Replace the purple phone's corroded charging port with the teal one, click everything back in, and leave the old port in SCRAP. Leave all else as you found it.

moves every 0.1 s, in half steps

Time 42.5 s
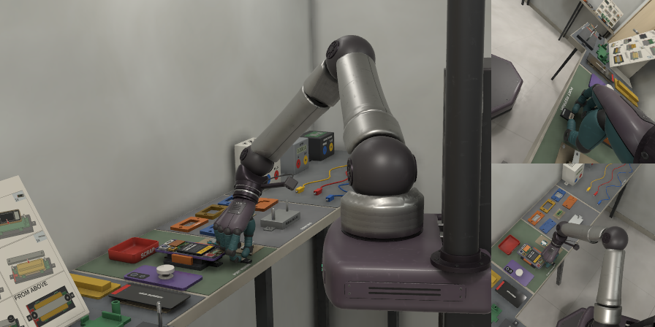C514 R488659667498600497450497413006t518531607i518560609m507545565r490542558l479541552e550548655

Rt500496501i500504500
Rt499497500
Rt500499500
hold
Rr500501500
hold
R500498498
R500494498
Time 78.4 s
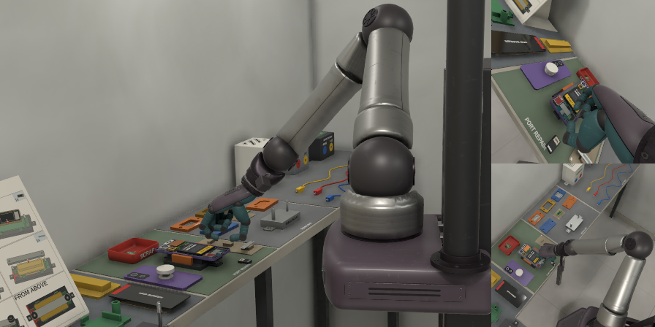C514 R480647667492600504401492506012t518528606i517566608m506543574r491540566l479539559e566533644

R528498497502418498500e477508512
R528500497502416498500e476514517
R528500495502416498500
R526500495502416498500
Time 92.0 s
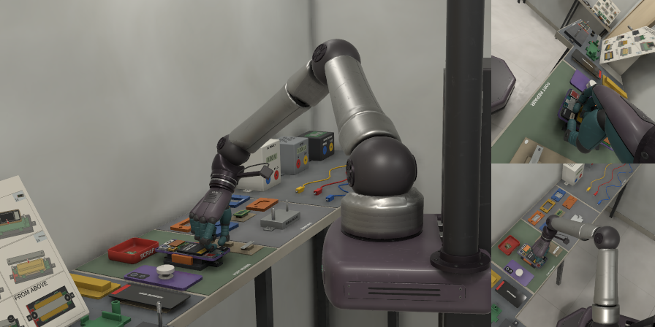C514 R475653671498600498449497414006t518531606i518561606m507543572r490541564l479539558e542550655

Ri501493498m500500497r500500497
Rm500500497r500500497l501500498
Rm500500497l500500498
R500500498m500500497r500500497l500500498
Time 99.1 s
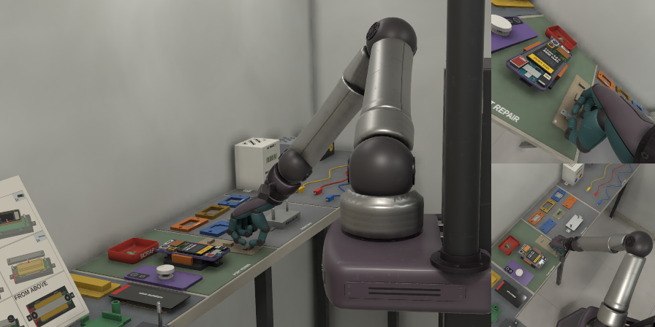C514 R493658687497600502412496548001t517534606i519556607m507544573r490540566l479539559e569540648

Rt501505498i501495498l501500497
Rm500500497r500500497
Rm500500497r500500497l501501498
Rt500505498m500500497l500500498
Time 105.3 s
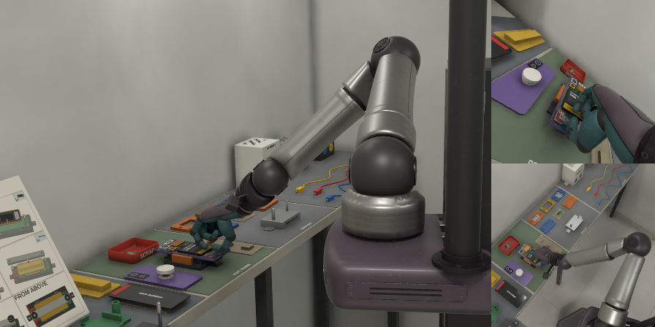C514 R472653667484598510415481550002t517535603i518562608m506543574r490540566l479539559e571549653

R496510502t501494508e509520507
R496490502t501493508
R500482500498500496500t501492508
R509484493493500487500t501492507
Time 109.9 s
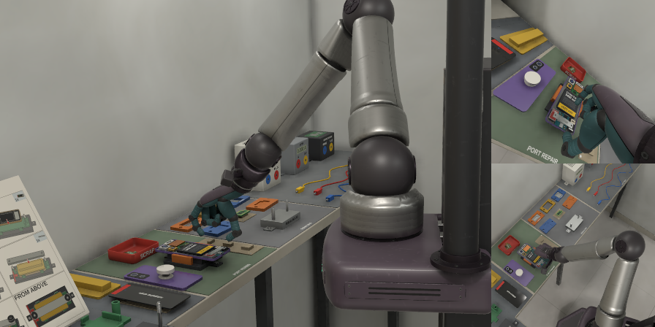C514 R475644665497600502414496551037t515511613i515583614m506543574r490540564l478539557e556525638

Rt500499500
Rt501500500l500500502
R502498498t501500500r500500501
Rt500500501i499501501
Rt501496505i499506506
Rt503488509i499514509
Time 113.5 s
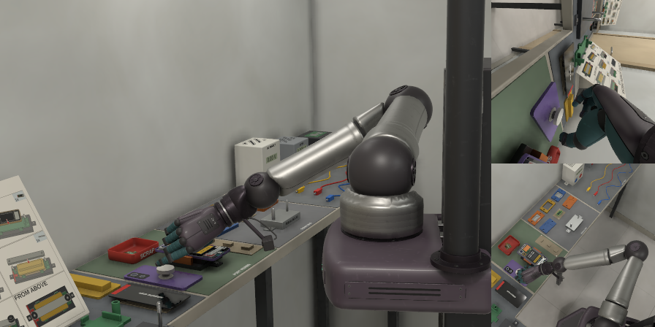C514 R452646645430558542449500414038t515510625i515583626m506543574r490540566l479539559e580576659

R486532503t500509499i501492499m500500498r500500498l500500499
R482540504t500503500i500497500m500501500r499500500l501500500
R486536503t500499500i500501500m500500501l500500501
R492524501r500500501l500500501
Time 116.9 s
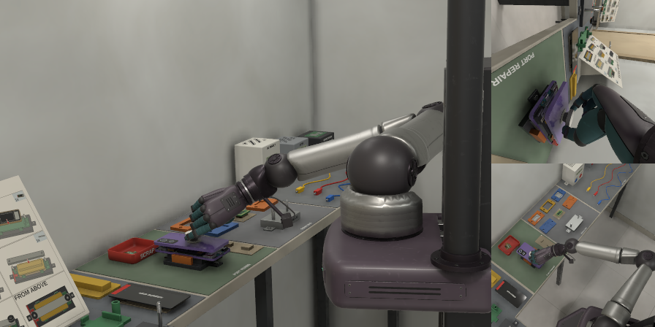C514 R464642670430558542448500415019t516523624i516568625m507545563r490542556l478542551e594584653

hold
hold
hold
R500506496500504500500
R500510496502508500500
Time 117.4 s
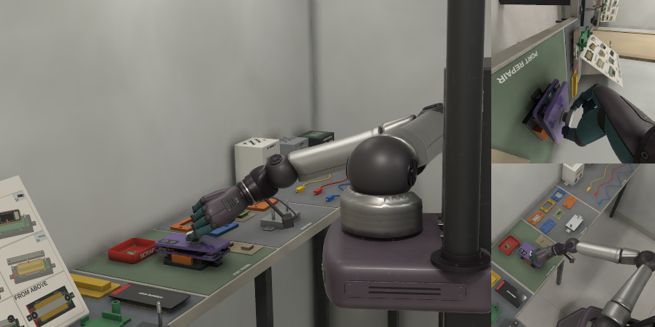C514 R464643671430558543448500415020t516522625i516569625m507545563r490542556l478542551e594585653

R499512494
R500512496
hold
hold
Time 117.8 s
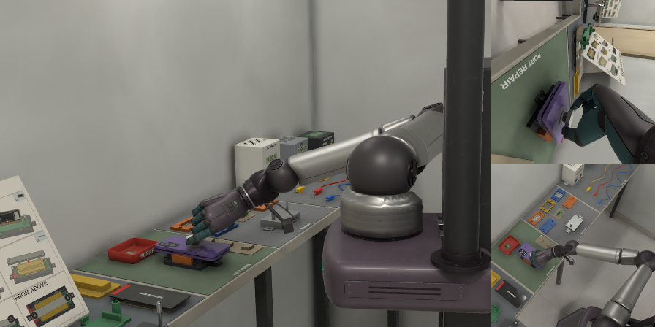C514 R464645670432558545445500417020t516522625i516569625m507545563r490542556l478542551e594585653

hold
hold
Rt501512498i501489498r500501500
Rt500504499i500496499
Rt500499500i500501500r500499500
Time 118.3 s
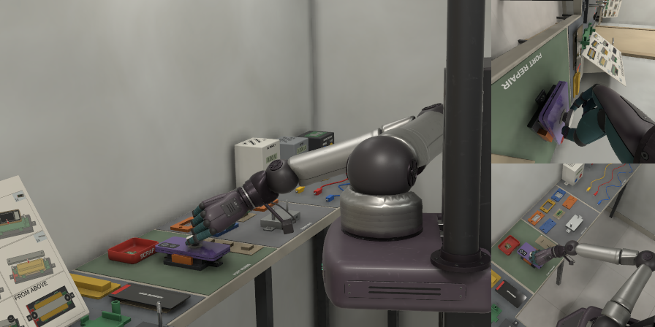C514 R464645670432558545445500417021t516522625i515569626m507545563r490543556l478542551e594585653

Rt500497500i500503500r500499500
Rt500495500i500505500
Rt500494500i500507500m500499505r500500503l501498502
Rt500497500i500505500m500498507r500499504l501498505
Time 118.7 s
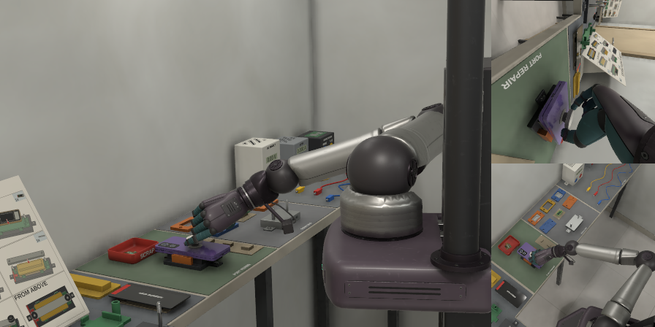C514 R464645670432558545445500417028t516517625i515575625m507545563r490541557l478541551e594585653

Rm500499508r500499507l500499504
R500500498m500500506l500499503
R500506498m500500505r500500504
R500512500l500500502
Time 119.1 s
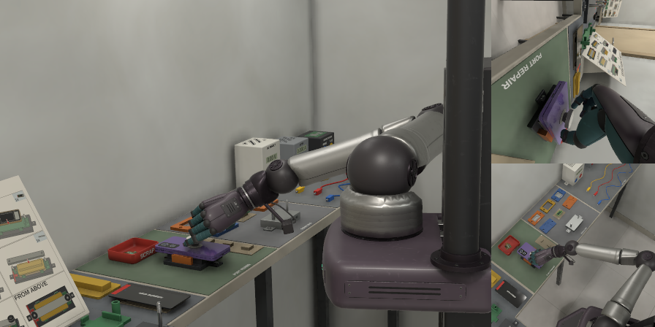C514 R464646670432558545445500417030t516516625i515577625m507544573r490540564l478539556e594585653

R500514500t499501500r500500502l500500502
R500514500
R500512498l500500502
R500510498
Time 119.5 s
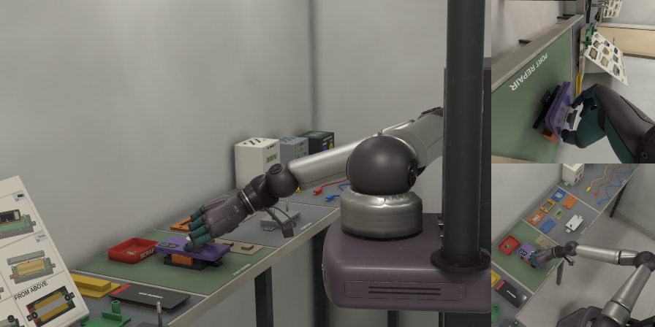C514 R464648671432558545445500417029t515516625i515577625m507543574r490540566l478539558e594587653

R500512498t501500500l501500501
R500514498l501500501
R500516498i501500500
R498518498t503500500
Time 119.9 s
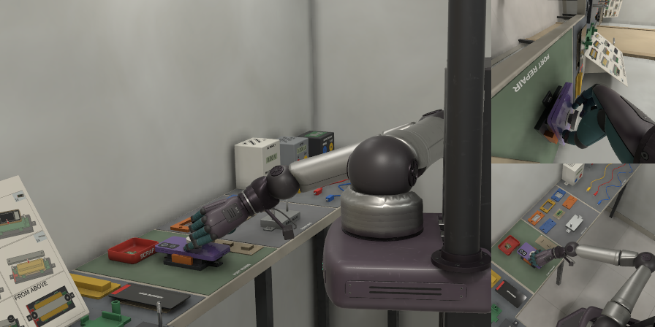C514 R464648671432557545445500417029t512517624i514577625m507543574r490540566l479539559e594588653

R498520500t505500500
R498522500i502500501
R498522500t506500500i503500501
R498520500
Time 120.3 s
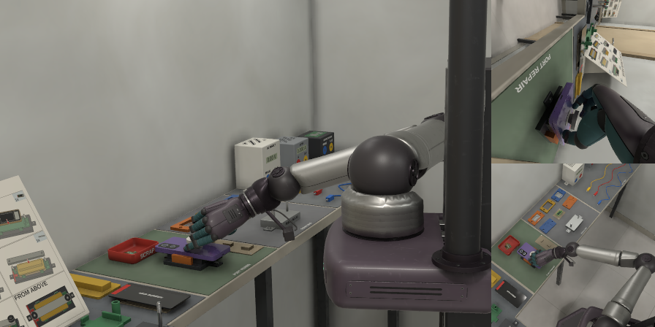C514 R465649671431556545445499417029t512517624i513577625m507543574r490540566l479539560e595590652

R498510498t507500500
R496498498i504500501
R496488498t508500501
R498480498t508500501
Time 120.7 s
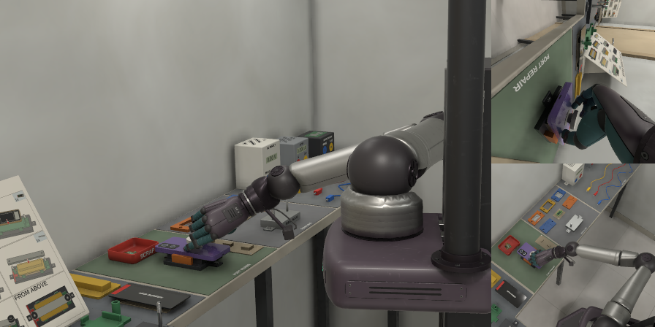C514 R465648671431557545445499416029t514516624i515577625m507543574r490540566l479539560e595589653

R500482498
Ri499500500
Rt497500500
Rt495500499i498500499
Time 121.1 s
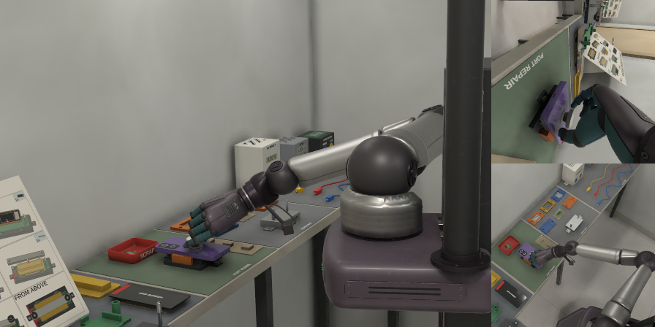C514 R464646671432558545445500417029t520516625i516577626m507543574r490540566l479539560e594586653

hold
Rt497500500
Rt499504500i500495500
Ri500496500
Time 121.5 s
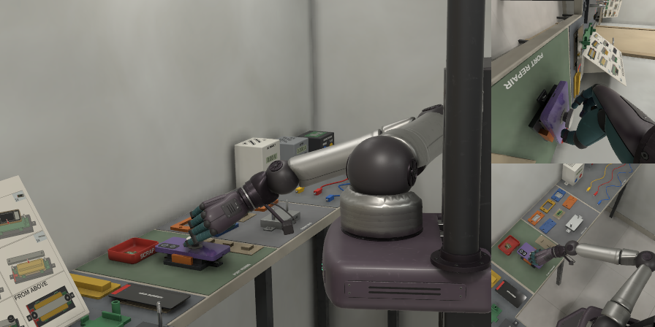C514 R464646671432558545445500417028t515517624i515576625m507543574r490540566l479539560e594586653

Rt500505500i500496500
Rt500504500i500496500
Rt500504500i500496500
Rt500499500i500496500
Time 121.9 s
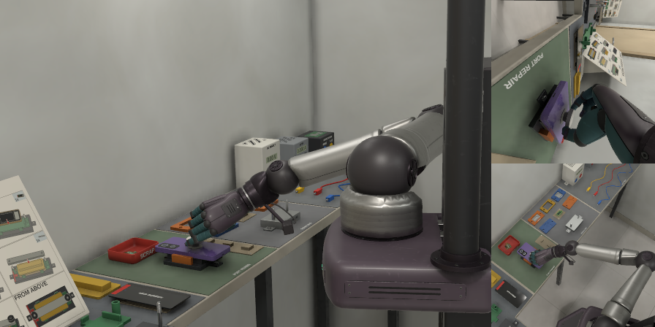C514 R464646671432558545445500417021t515521624i515571626m507543574r490540566l479539560e594586653

Rt500503500i500497500
Rt501508498i501492498m500500498r500500498l500500498
Rt501514497i502488497m500500497r500500497
Rt501514497i502487497m500500497l501500497
R500498498t501514497i502486497m500500497r500500497
Rm500500497r500500497l501500498
R500496498m500500497l500500498
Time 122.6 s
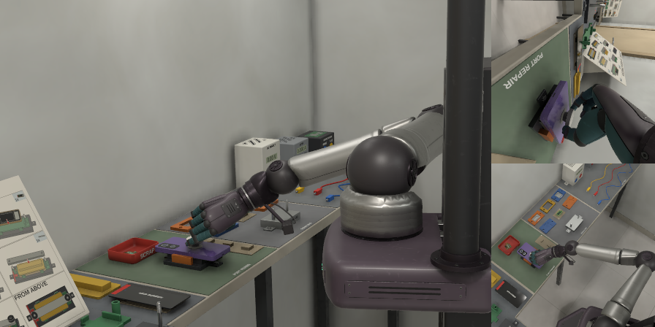C514 R464646671432558545445500417019t516523624i516570625m507544569r490540561l479539556e594586653

R500494498i501487497m500500497r500500497l500500498
hold
R500494498t500514497m500500497r500501497l500501498
hold
Rm500500497l500501498
Rm500501498r499501498l500501498
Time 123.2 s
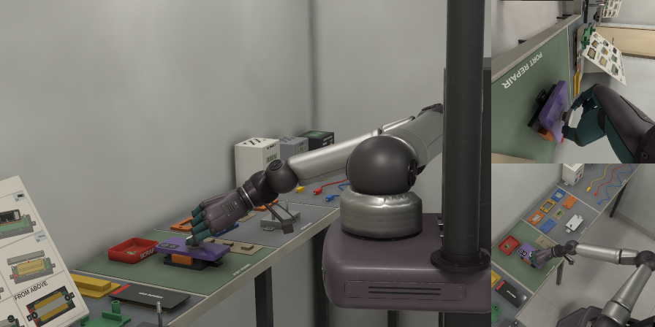C514 R464646671432558545445500417019t517523624i516570625m507544564r491541558l479541552e594585653

hold
Rt499511498i501490498
R500498498t499504499i500497499r500500501l500500501
Rt500499500i500501500m500499501l500499501
R502500498t500497500i500503500
R502502498t500495500i500505500
Rt499483500i500517500m500500505r500499504l500500502
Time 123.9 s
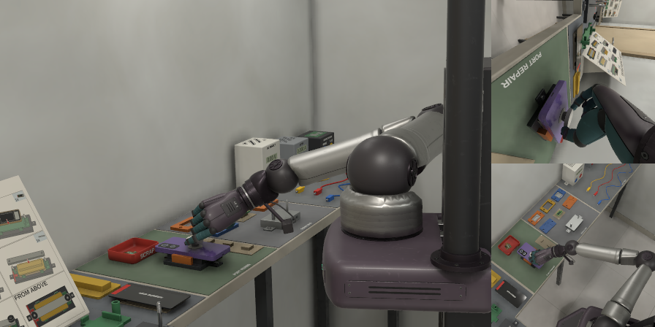C514 R464645671432558545445500417023t517520624i516573625m507544564r490541557l478540552e594585653

R500498498t499473500i500527500m500500506l501500503
R502480498t499472498i500528498m500500506l501499503
R504460496m500500505r500500502l501498503
R515452488m500500504r500500502l501498503
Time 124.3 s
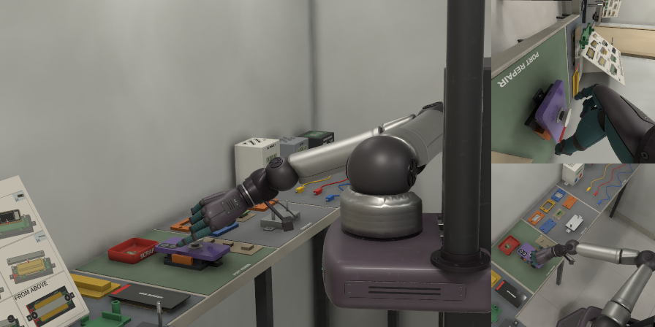C514 R464643671432558545445500417068t516491623i516604624m507543571r490540562l479539556e595584652

R524452483t499497500r500500502e524452481
R532454477r500500502l500500502e524434477
R535458474r500500502e509396475
R537460474r500500502e495364470
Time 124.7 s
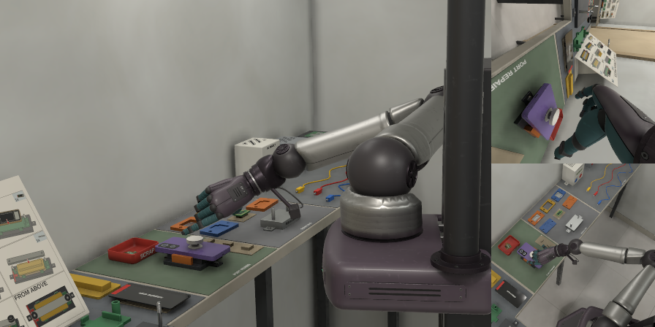C514 R469635668432558545445500417072t515488623i516605623m507543574r490540564l479538558e598573649

R540466476r500500502l500501501e482352464
R532472483e477382468
R521480490
hold
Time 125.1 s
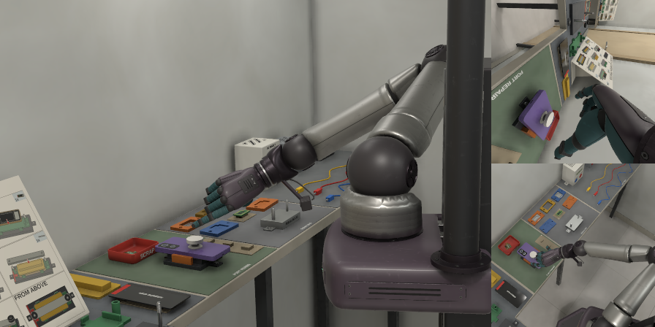C514 R474631664432558545445501416072t515488623i516605623m507543574r490540566l479539559e595553644

hold
hold
hold
hold
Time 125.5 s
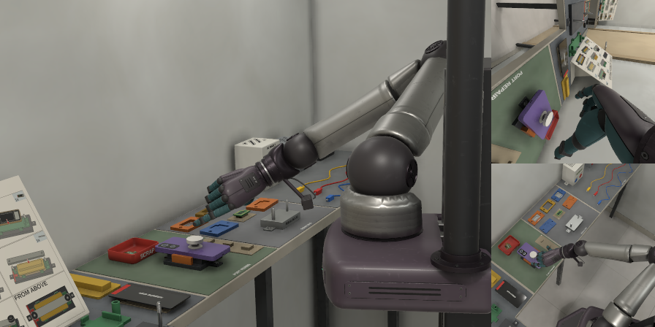C514 R475630664432558545445500417072t515488623i516605623m507543574r490540566l479539559e595552644

hold
hold
hold
hold
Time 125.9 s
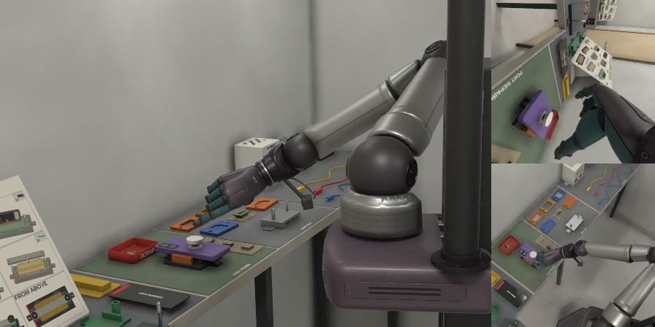C514 R475630664432558545445500417072t515488623i516605623m507543574r490540566l479539559e595552644

hold
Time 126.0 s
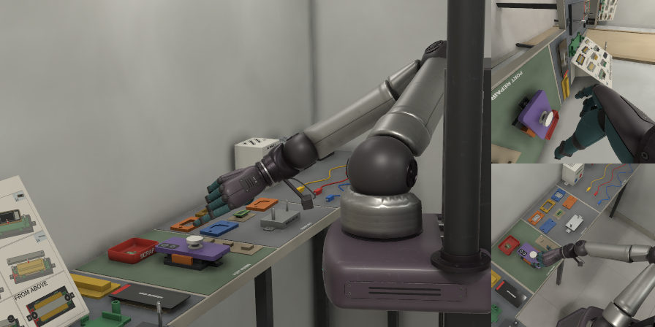C514 R475630664432558545445500417072t515488623i516605623m507543574r490540566l479539559e595552644

hold
hold
hold
hold
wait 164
done
